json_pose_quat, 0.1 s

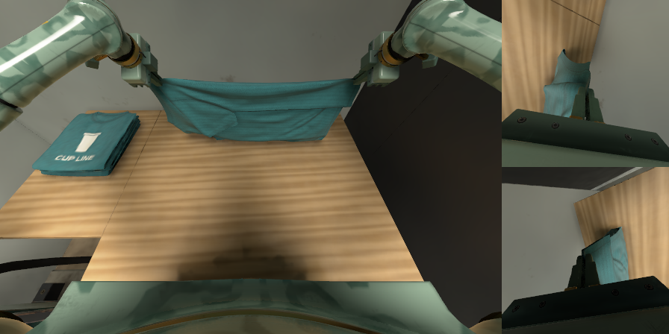R 666 -333 297, 60 0 -80, -80 1 -60, 4. L 667 293 292, 59 0 -81, 81 1 59, 4. Base. Head 0 55. Camera 146 0 564, 57 0 -82, 0 -100 0
{"right": {"position": [0.666, -0.333, 0.297], "rotation": [0.226, -0.667, 0.674, -0.222], "gripper": 0.004}, "left": {"position": [0.667, 0.293, 0.292], "rotation": [0.219, 0.670, 0.675, 0.220], "gripper": 0.004}, "base": [0.000, 0.000, 0.000], "head": [0.001, 0.958]}

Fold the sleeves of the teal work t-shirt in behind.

{"right": {"position": [0.683, -0.329, 0.334], "rotation": [0.258, -0.656, 0.663, -0.254], "gripper": 0.000}, "left": {"position": [0.685, 0.300, 0.328], "rotation": [0.248, 0.660, 0.664, 0.249], "gripper": 0.001}}
